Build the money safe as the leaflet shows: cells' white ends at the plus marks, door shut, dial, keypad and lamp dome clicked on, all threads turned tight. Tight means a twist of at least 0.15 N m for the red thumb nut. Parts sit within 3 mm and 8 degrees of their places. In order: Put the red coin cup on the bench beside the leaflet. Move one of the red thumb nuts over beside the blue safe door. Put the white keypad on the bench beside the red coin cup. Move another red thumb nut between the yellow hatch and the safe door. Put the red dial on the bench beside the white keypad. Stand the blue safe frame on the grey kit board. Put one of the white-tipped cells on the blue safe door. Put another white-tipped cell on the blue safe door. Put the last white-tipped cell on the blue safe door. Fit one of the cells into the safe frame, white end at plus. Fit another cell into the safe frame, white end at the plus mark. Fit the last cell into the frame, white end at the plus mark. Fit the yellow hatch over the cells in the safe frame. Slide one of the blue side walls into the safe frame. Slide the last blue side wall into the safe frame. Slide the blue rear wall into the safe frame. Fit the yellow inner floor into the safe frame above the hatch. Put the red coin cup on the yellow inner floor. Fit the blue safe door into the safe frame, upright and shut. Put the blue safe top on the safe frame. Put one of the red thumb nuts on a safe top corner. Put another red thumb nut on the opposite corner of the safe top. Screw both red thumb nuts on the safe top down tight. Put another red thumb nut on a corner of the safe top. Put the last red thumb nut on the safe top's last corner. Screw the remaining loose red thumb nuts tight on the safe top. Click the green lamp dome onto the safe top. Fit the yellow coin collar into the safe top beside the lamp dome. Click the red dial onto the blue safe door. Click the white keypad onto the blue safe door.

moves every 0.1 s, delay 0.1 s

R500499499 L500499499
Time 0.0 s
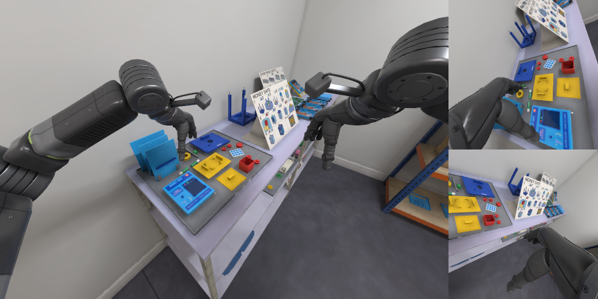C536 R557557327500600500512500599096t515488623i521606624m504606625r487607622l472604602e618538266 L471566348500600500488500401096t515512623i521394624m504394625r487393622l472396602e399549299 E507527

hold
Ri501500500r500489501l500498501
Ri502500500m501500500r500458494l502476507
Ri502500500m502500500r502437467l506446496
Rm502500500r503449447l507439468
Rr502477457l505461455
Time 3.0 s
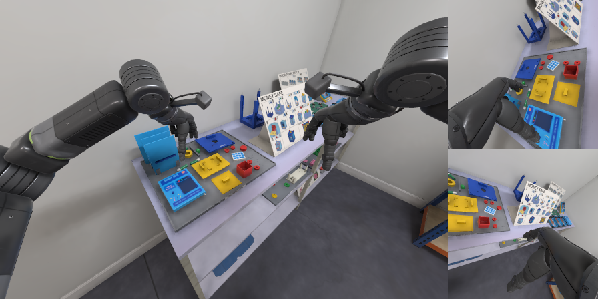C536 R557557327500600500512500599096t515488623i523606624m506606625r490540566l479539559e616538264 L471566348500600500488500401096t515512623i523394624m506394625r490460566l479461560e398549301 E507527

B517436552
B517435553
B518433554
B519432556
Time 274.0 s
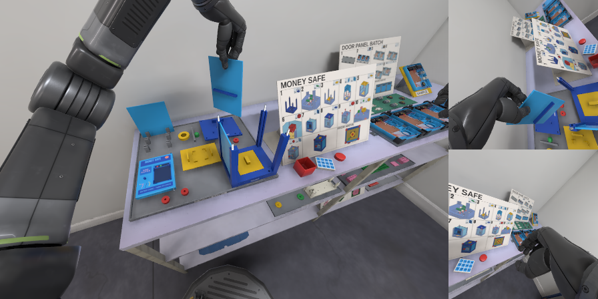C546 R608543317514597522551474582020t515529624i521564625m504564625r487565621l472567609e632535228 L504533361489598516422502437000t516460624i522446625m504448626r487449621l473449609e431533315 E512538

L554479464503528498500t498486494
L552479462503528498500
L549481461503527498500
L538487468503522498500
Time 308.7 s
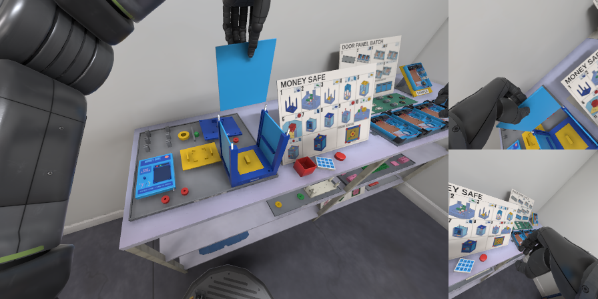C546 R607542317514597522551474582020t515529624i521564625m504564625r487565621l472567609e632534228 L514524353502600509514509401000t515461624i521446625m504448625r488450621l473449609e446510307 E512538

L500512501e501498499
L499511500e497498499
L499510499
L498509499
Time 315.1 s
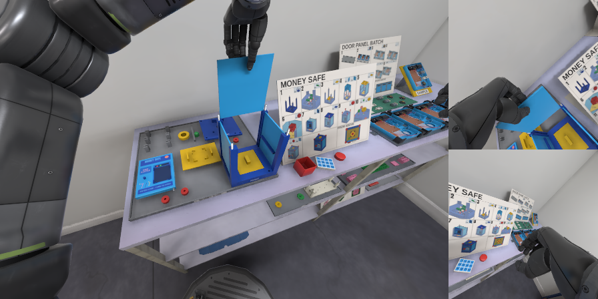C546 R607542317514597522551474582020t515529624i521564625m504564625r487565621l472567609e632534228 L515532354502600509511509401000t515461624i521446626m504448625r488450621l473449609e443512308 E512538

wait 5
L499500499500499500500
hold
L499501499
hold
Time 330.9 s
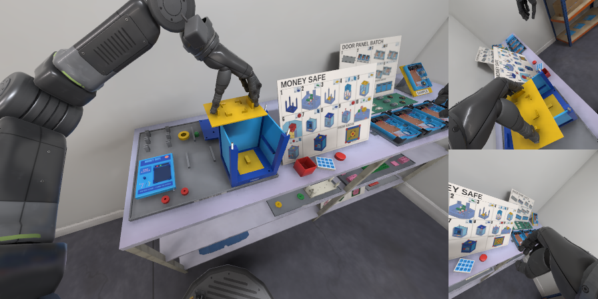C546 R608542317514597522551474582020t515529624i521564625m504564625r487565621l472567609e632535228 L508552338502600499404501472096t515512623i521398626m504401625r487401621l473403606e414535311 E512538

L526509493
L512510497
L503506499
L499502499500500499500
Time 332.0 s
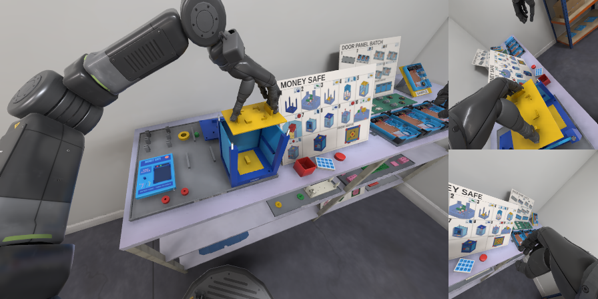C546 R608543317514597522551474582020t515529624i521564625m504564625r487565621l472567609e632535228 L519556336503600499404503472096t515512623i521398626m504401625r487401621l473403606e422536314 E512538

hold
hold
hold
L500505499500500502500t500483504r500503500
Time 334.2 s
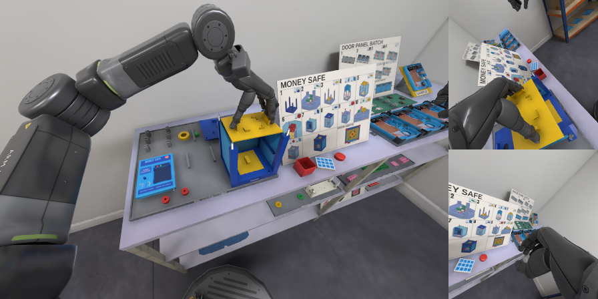C546 R608543317514597522551474582020t515529624i521564625m504564625r487565621l472567609e632535228 L518563336495600497404495472096t516513623i521399626m505401625r487402622l473403606e425537315 E512538

L499502501
L500501499t498483504m500505501r500502500
L500500497501500499500
L501500498
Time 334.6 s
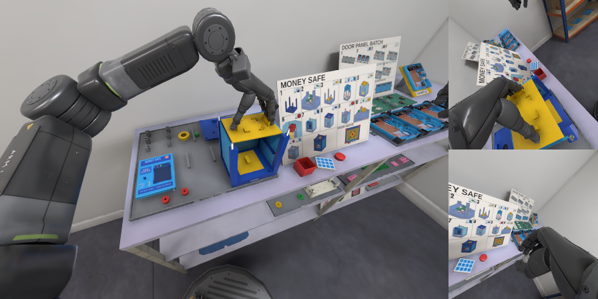C546 R608543317514597522551474582020t515529624i521564625m504564625r487565621l472567609e632535228 L519564336495600497404495472096t515512623i521398626m504401626r487401622l473403606e425538315 E512538

L500500500501500498500
L500501500501500497500t500484504m500506500r500504501
L498501500501500497500
L498501499501500497500
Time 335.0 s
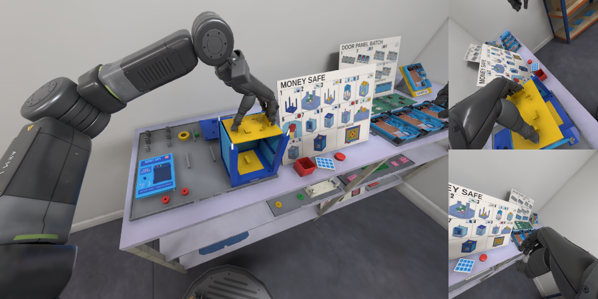C546 R608543317514597522551474582020t515529624i521564625m504564625r487565621l472567609e632535228 L519565336498600498404498472096t514513623i521399626m504401626r487401622l473403606e424539315 E512538

L498501499501500497500
L497502499i500507502m500505500r501502500
L497502499500500498500
L498502499
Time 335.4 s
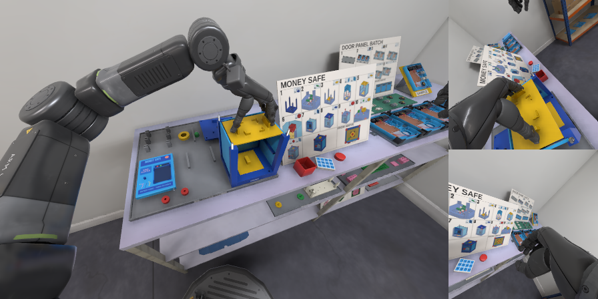C546 R608543317514597522551474582020t515529624i521564625m504564625r487565621l472567609e632535228 L519566336501600499404501472096t515513623i521399626m504401626r487401622l473403606e422540315 E512538

L498500499
hold
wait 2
L499505499e500499500
L499513499
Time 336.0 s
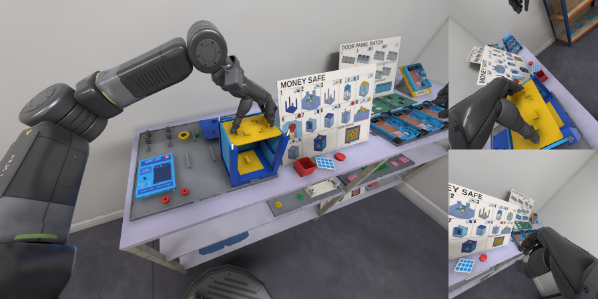C546 R608543317514597522551474582020t515529624i521564625m504564625r487565621l472567609e632535228 L519566336502600499404502472096t515513623i521399626m504401626r488401622l473403606e421541315 E512538

L499523499
L499530500
L499536500
L500534499
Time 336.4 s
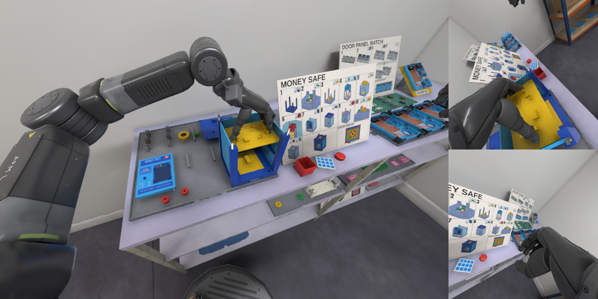C546 R608542317514597522551474582020t515529624i521564625m504564625r487565621l472567609e632535228 L519574336502600499404502472096t515513623i521399626m504401626r488401622l473403606e420544315 E512538

L500527499
L499518499
L499509499
Lt500487503i499505501m500504500r500502500e500498500
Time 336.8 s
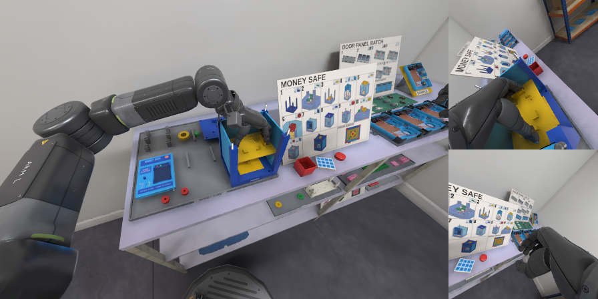C546 R608542317514597522551474582020t515529624i521564625m504564625r487565621l472567609e632534228 L519586336502600499404502472096t515513623i521399626m504401626r488401622l473403606e419551315 E512538

Lt500496501i500502500m500501500r500501500
Lt500501500i500499500m500499500r500499500
Lt500501500m500498500r500498500l500499499
Lt500501500i500497499m500497500r500497500l500498499
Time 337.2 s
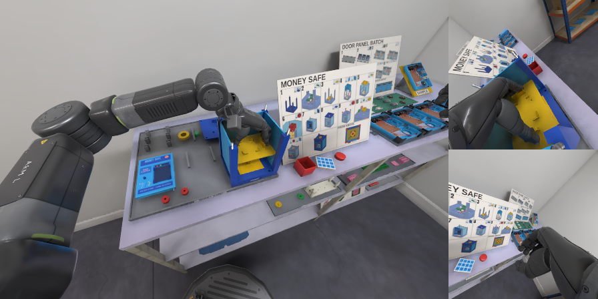C546 R608542317514597522551474582020t515529624i521564625m504564625r487565621l472567609e632534228 L519587336502600499404502472096t515515622i521399626m504402626r488401622l473403606e419550315 E512538

Lt500501499i500497499m500497500r500497500l500497498
Lt500501499i500496498
hold
L499496499t500500501m500499500r500499500
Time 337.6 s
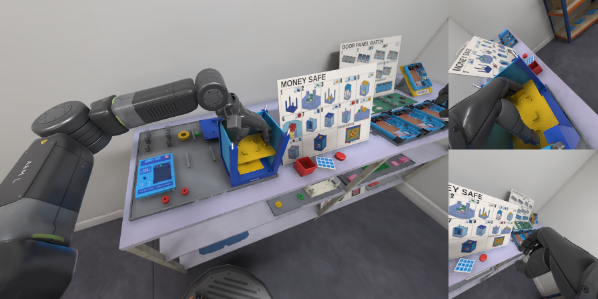C546 R608542317514597522551474582020t515529624i521564625m504564625r487565621l472567609e632534228 L519587336502600499404502472096t515516621i521397625m504398626r487398622l473404606e419550315 E512538

L499485499
L498472499
L498458499m500497500r500497500l499494497
L498451499t500499500i500496499m500496499r500495499
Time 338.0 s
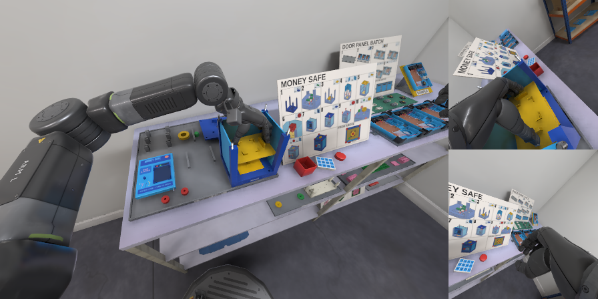C546 R608542317514597522551474582020t515529624i521564625m504564625r487565621l472567609e632534228 L519582336502600499404502472096t515516622i521398625m504397626r487397622l473404606e419548315 E512538

L498447499t500498501m500496499l499493496e508474499
L498449498e508473498
L498456499i500498499l499495497e508477498
L498466499e506483498
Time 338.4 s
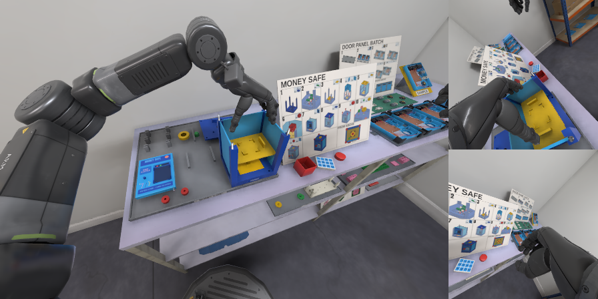C546 R608542317514597522551474582020t515529624i521564625m504564625r487565621l472567609e632535228 L518563336502600499404502472096t515514622i521395624m504393625r487392621l473399604e421539314 E512538

L499479499
L499488499
hold
hold
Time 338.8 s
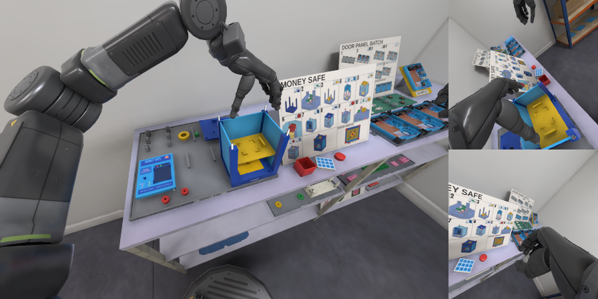C546 R608543317514597522551474582020t515529624i521564625m504564625r487565621l472567609e632535228 L518553336502600499404502472096t515514622i521393624m504393625r487392621l473398603e423534314 E512538

hold
Rt500499501i500502501m500501500
Rt500490502i501512503m500507501r501495498l500499499
Rt500476502i502525502m500521502r502482485l503488494
Rt500466499i503535499m501533501r503473463l506476480
Rt500469497i502526497m502534499r502482452l507474462
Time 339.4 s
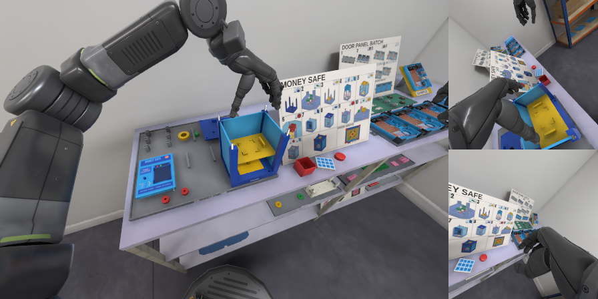C546 R608543317514597522551474582041t515519626i522577628m504572627r489557617l473563608e632535228 L518553336502600499404502472096t515514622i521393624m504393625r487392621l473398603e423534314 E512538

Ri501516497r500496465l502486462
Rm501510498r500503485l501497475
Rr500500497
Rr500500498l501500498
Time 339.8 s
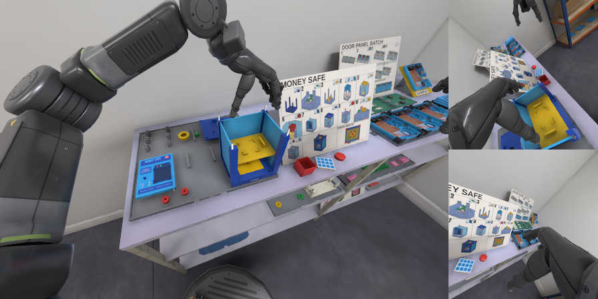C546 R608543317514597522551474582096t515489623i524604625m506606626r490541570l479538565e632535228 L518553336502600499404502472096t515514622i521393624m504393625r487392621l473398603e423534314 E512538

Ri500501500r500500498l501500498
R494505501500491498500t501501500i500497501m500499500r500500497l500501497 L486498502501494500500
R486517504499476496500t501507502i500494502m500496501r500500497l500500497 L463497506503482499500
R479527507498464494500t500504501i500495501m500495500r500500499l500500498 L443496509505473497500
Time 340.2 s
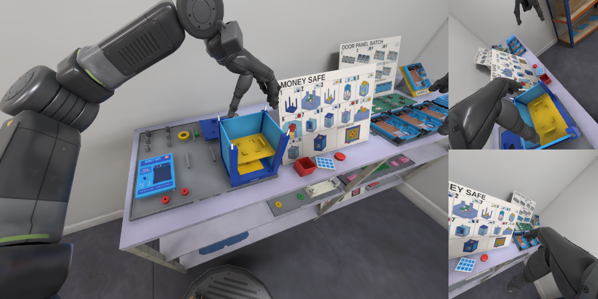C546 R606544317514596523544473586096t515489623i524604625m506606625r490540567l479539561e632535228 L515553337502600500406502467096t515514623i521393624m504393625r487392621l473398603e422534313 E512538

R475531508498458493500t500503501 L435496510505469496500
R475531508499457492500t500504500i500497499m500496499 L435497510505469497500e449498472
R476531508499457493500t500501500i500501500m500501500 L437497511505469498500
R477532509499457493500t500506501i500498500m500498500r500500499l500500499 L438497511505469498500
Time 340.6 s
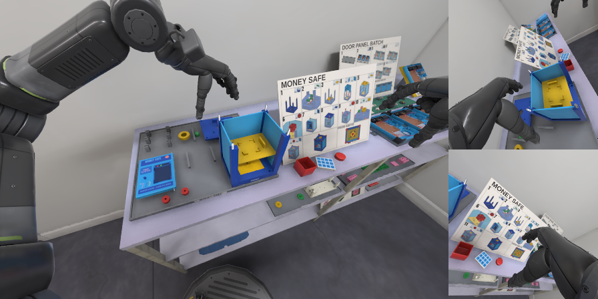C546 R598556321510596526490475596089t515495625i524598625m506600625r490540566l479539560e635542223 L492552341505600508427509432096t515514623i521393624m504393625r487392621l473398603e402534304 E512538

R477531509499457493500t500501500i500497500m500497500r501500500l501500500e501505507 L438497511505469497500
R477532510499457493500t500504500m500495500r501500500l501500500 L437497511505469497500
R477531510499457493500i500496500m500495500r500500501 L437497511505469498500
R477532509498458493500t500503499i500495500m500495500r499500500 L438497510505469498500
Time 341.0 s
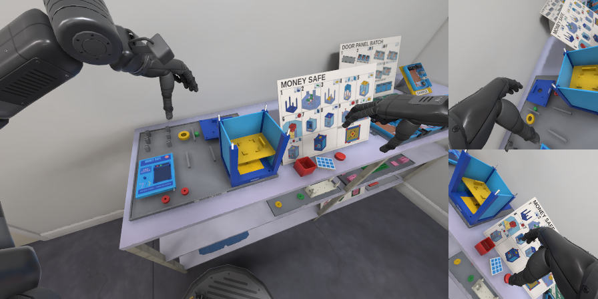C546 R589569325504596528437481575083t515499625i524596625m506597625r491540566l479539559e635545225 L467551346504598517462517409096t515514623i521393624m504393625r487392621l473398603e387536293 E512538

R477531509498458493500t500503500m500495500 L438497511505469498500e480506477
R477531509498457493500t500504500i500496500m500495500 L443497510504471498500e484503480
R476531510499457493500i500499500m500499500 L452497508504475499500
R476531509499457493500t500507500i500497500m500497500r500500499l500500499 L466497505503482499500
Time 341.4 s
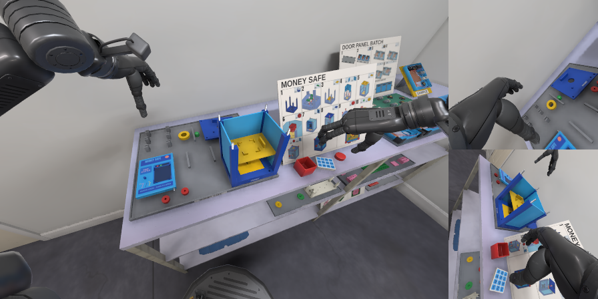C546 R580582329497597525405490529073t515503625i523590625m506591625r490540566l479539559e632548239 L444550351499597524501524403096t515514623i521393624m504393625r487392621l473398603e379538284 E512538

R477531509499459493500t500503500i500497500m500496500r501500500l499500500e476508550 L480498503502490500500
R481529508499465494500t499500500i500499500m500499500r500500501e476506544 L491498501
R486526505499474495500t500505500i500497500m500496500r500500499l500501500 L497499499500499501500
R492521502499484497500t500501500i500498500m500498500r499500500l501500500
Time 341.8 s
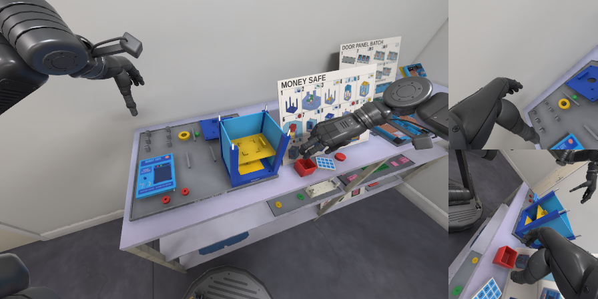C546 R571594332493598521402498478067t515506625i523588625m506588625r490540566l478539559e624551258 L437550353496597526514526404096t515514623i521393624m504393625r487392621l473398603e377539281 E512538

R497512500t500503500m500497500 L501498498500500500500
R500505500t500499500m501500500r500500501
R501501499m500501500
Rm500501500
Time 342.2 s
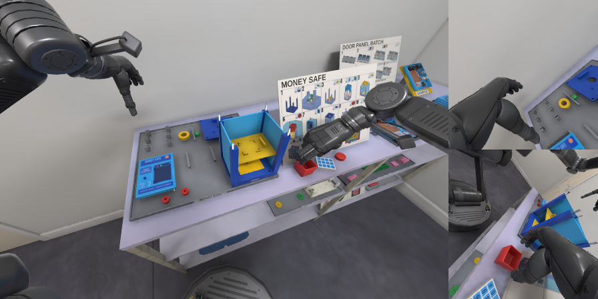C546 R570599333493598519405499469063t515508625i523586625m507586625r490540566l479539559e620553263 L437550352496597526514526404096t515514623i521393624m504393625r487392621l473398603e377539281 E512538

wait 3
L501499499
L502499499
L502499498
hold
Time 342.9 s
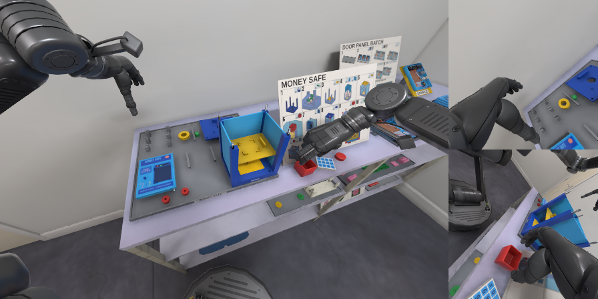C546 R570599333493598519405500469063t515508625i523586625m506586625r490540566l479539559e621553263 L437550352496597526514526404096t515514623i521393624m504393625r487392621l473398603e377539281 E512538

hold
L500498499
hold
R500506499
R499517500501500500500
R498525500
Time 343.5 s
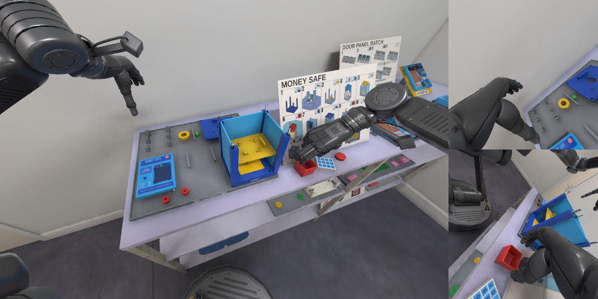C546 R570600333493598519405500469063t515508625i523586625m506586625r490540566l479539559e621554263 L437550352496597526514526404096t515514623i521393624m504393625r487392621l473398603e377539281 E512538

R498525500
R499518499
hold
hold
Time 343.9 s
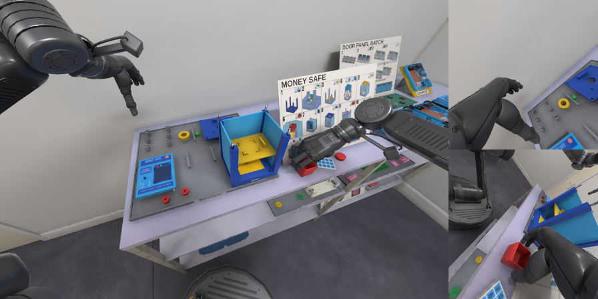C546 R569609333493598520405500469063t515508625i523586625m506586625r490540566l479539559e620558263 L437550352496597526514526404096t515514623i521393624m504393625r487392621l473398603e377539281 E512538

hold
Rt500504500i500495500m500495500
hold
Ri500495500m500495500
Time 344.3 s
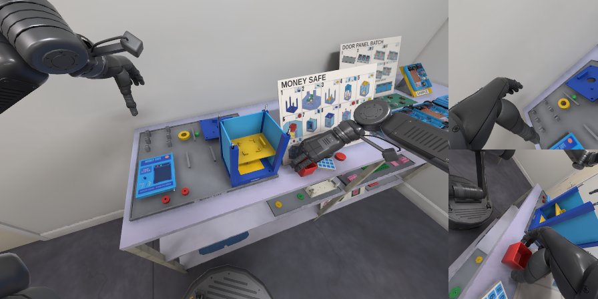C546 R569609333493598520405500469059t515510625i523584625m506584625r490540566l479539559e620558263 L437550352496597526514526404096t515514623i521393624m504393625r487392621l473398603e377539281 E512538

Rt500503500i500495500m500495500
Rt500504500i500495500m500495500
Ri500495500m500495500
Rt500504500i500495500m500495500
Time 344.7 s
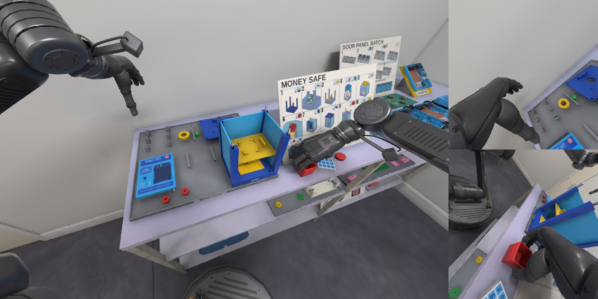C546 R569609333493598520405500469049t515514625i523578626m506578625r490540566l479539559e620558263 L437550352496597526514526404096t515514623i521393624m504393625r487392621l473398603e377539281 E512538

Rt500499500i501500500m500495500
Rt500504499i500498499m500499499
Rt500512498i500495499m500497498r500500498l500501498
Rt501520497i499492499m500494498r500500497l501500497
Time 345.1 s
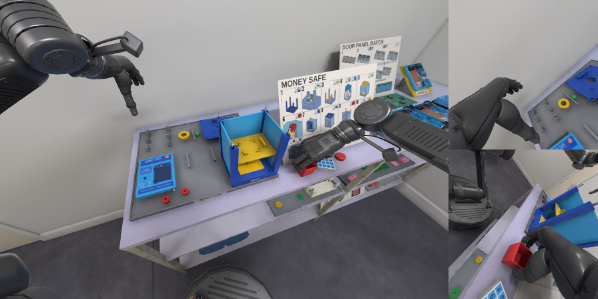C546 R569609333493598520405500469048t515513624i524576625m506576625r490540566l479539559e620558263 L437550352496597526514526404096t515514623i521393624m504393625r487392621l473398603e377539281 E512538

Rt501519497i499491499m500492498r500500497l501500497
Rt501519497i499489498m500490498r500500497l501500497
Rr500500497
R500496499r500500497l500500498
R500491499t502519497r500500497l500500498
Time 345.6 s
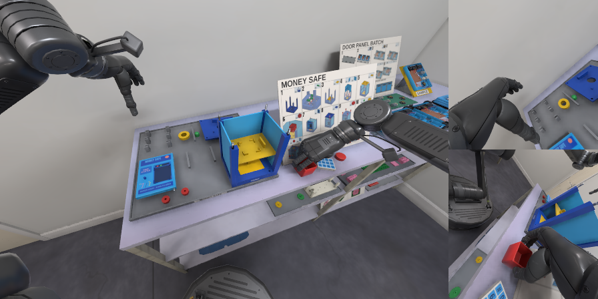C546 R569609333493598520405500469045t515515624i524575625m507575625r490540562l479539555e620558263 L437550352496597526514526404096t515514623i521393624m504393625r487392621l473398603e377539281 E512538

R500478499e500487501
R500462499r500501497l500501498
R500454499
R500460499
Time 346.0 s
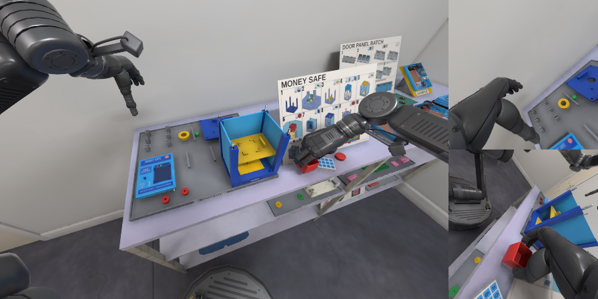C546 R569602333493598520405500469045t515515624i524575625m507575625r490540559l479540553e620554262 L437550352496597526514526404096t515514623i521393624m504393625r487392621l473398603e377539281 E512538

R500472499
R501484499m499491498r499501499l500501499
R500492499
hold
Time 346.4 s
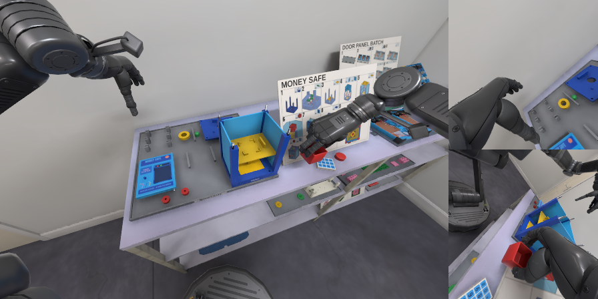C546 R569590333493598520405500469045t515515624i524575625m507575625r490541557l479541552e620550263 L437550352496597526514526404096t515514623i521393624m504393625r487392621l473398603e377539281 E512538

R500498499r500502499
hold
hold
R491478502e494487507
R482456506
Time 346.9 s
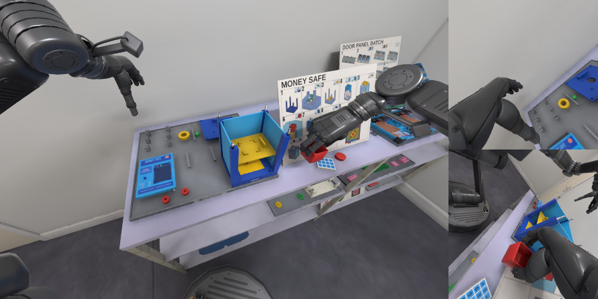C546 R569589333493598520405500469045t515515624i524575625m506575625r490543556l478541551e620550263 L437550352496597526514526404096t515514623i521393624m504393625r487392621l473398603e377539281 E512538

R475443508501500500500
R475445507
R472445506501501500500e479471516
R469444507 L501499499
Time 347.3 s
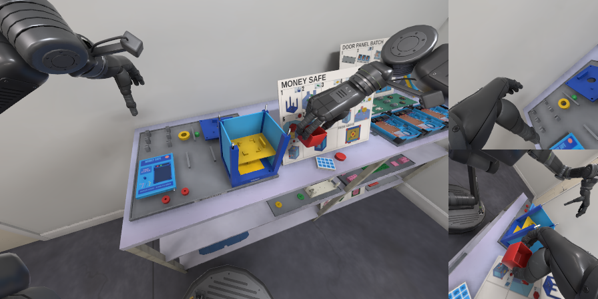C546 R560568336493598521405500469045t515515624i524575625m506575625r490543556l478541551e613538270 L437550352496597526514526404096t515514623i521393624m504393625r487392621l473398603e377539281 E512538

R464447506
R460452505501500500500
R454460504501500499500e467474517 Le500500500
R450469502501501499500e466476515
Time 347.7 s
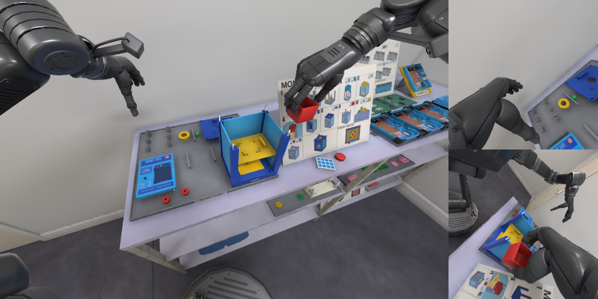C546 R548551339494597521405500470045t515515624i524575625m506575625r490543556l478541551e604530275 L437550352496597526514526404096t515514623i521393624m504393625r487392621l473398603e377539282 E512538

R446487498e471485513
R447503494501501499500
R455514493
R466518493
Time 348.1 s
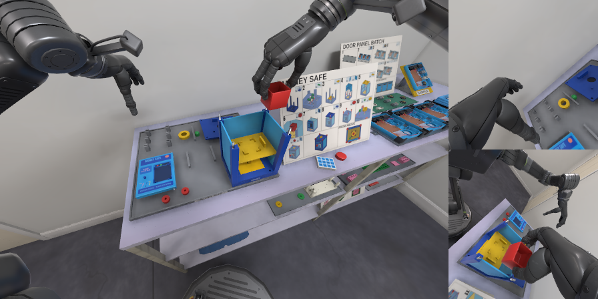C546 R527544339496597522404502471045t515515624i524575625m506575625r490543556l478541551e593523280 L437550352496597525514526404096t515514623i521393624m504393625r487392621l473398603e378539282 E512538

R480515495500500500500
R490508497
R497502498
hold
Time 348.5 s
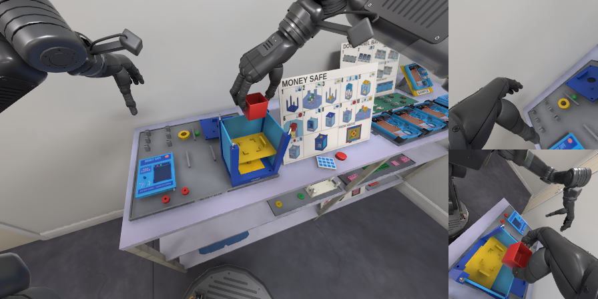C546 R517549337496597522404503471045t515515624i524575625m506575625r490543556l478541551e590525283 L437549352496597526514526404096t515514623i521393624m504393625r487392621l473398603e378539282 E512538

hold
hold
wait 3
R502499499
hold
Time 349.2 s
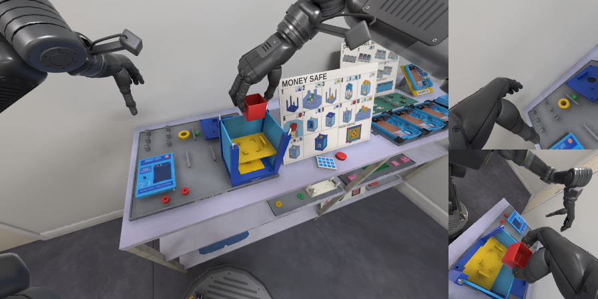C546 R517550337496597522404503471045t515515624i524575625m506575625r490543556l478541551e590525283 L437549352496597526514526404096t515514623i521393624m504393625r487392621l473398603e378539282 E512538

hold
hold
R501515499
R502531500499500501500e507514502
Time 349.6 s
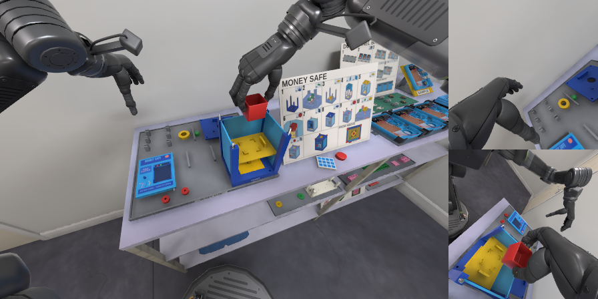C546 R517550337496597522404503471045t515515624i524575625m506575625r490543556l478541551e590525283 L437549352496597526514526404096t515514623i521393624m504393625r487392621l473398603e378539282 E512538

R503542500498499501500e509520502
R502539499e508521502
R501539498e507520502
R501537499e507519501
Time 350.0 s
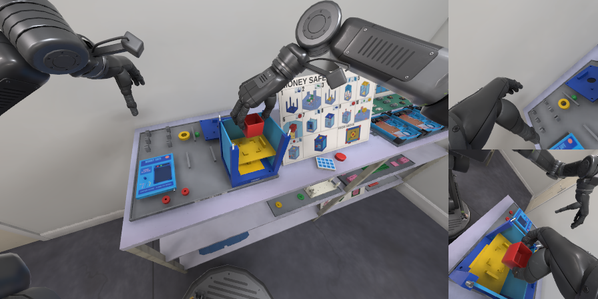C546 R517566338495598520405502470045t515515624i524575625m506575625r490543556l478541551e593532284 L437550352496597526514526404096t515514623i521393624m504393625r487392621l473398603e378540282 E512538

R502533499e505516501
R502528499
R501520499
R501513499
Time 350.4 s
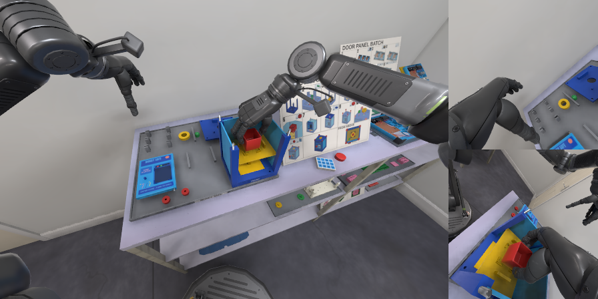C546 R518579338495598520405502470045t515515624i524575625m506575625r490543556l478541551e596539284 L437550352496597526514526404096t515514623i521393624m504393625r487392621l473398603e378540282 E512538

R501506499t500520497
Rt500515498i499492499m500493498
Rt500505500i500497500m500498500
Rt500499500i500501500m500501500
Ri500501500
Rt500499500i500502500m500502500
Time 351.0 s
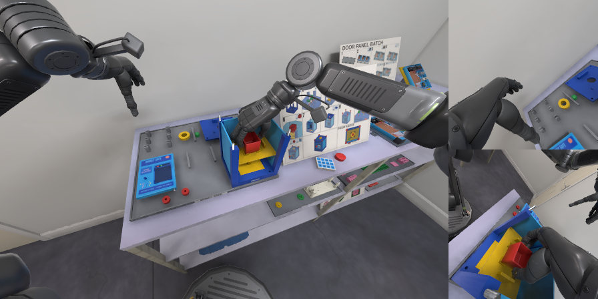C546 R518582338495598521405502470048t515513625i524576625m506576625r490543556l478541551e596541284 L437550352496597526514526404096t515514623i521393624m504393625r487392621l473398603e378540282 E512538

Rt500498500i500502500m500502500
Rt500495500i500506500m500507500r500499501l500499501
Rt500496500m500506500r500499502l501498503
Rt500499500r500498506l501498505
Rr500499504
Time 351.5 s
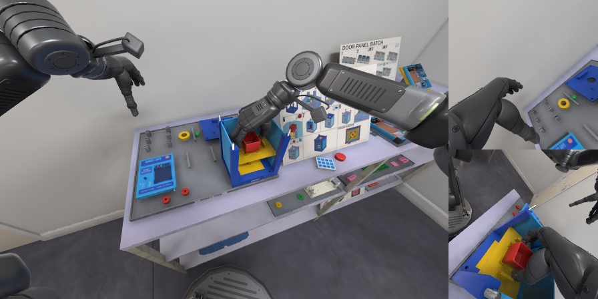C546 R518582338495598520405502470058t515509625i524582625m506583625r490542558l479540553e596541284 L437550352496597526514526404096t515514623i521393624m504393625r487392621l473398603e378540282 E512538

R500497499r500497504
R500488499r500498503l500500502
R500477499r500499503
R501467498l500500502e496483499
